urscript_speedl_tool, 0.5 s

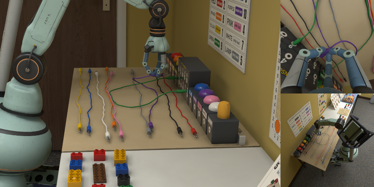R 68 460 1758, -1 100 0, -58 -1 82, 7, tips 0 -13 145, 8 8 143, -4 8 142. Base. Camera 1292, 0 29 96, 100 -1 0

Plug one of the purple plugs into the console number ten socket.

speedl(in_tool([0.029, -0.184, 0.070, -0.01, 0.03, 0.53]), a=5)
rq_move(214)
set_thumb([0.000, 0.000, 0.000])
set_index([0.000, 0.000, 0.000])
set_middle([0.000, 0.000, 0.000])
set_base([0.000, 0.000, 0.000])
